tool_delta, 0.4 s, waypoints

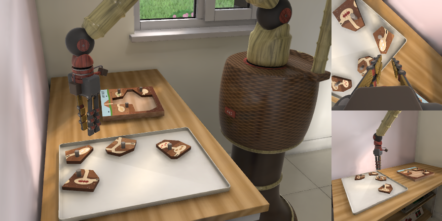R -247 510 932, 0 100 1, -83 -1 56, 31. Base. Camera 594, 0 44 90, 100 -1 0

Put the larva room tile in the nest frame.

R579479522501501532500 B500500500
